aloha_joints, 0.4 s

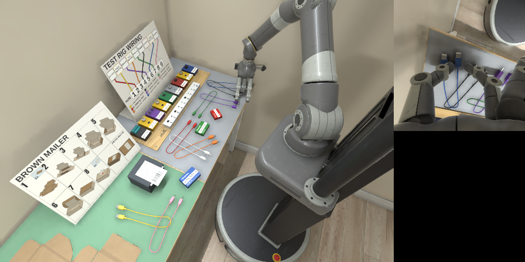R joints 51 50 17 100 -34 39 -152, 501 -340 833, 0 0 -100, -53 85 0, 21, tips 0 -24 176, 30 125 157, 0 21 178, -30 125 157. Torso joints 813. Base. Camera 64 595 1777, 37 -44 -82, -76 -65 0
[0.889, 0.877, 0.297, 1.740, -0.588, 0.679, -2.646, 0.14, 0.000, -0.024, 0.176, 0.030, 0.125, 0.157, 0.000, 0.021, 0.178, -0.030, 0.125, 0.157, 0.813, 0.000, 0.000, 0.000]

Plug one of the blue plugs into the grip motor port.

[0.885, 0.892, 0.292, 1.737, -0.590, 0.660, -2.634, 0.14, 0.000, -0.024, 0.176, 0.030, 0.125, 0.157, 0.000, 0.021, 0.178, -0.030, 0.125, 0.157, 0.813, 0.000, 0.000, 0.000]
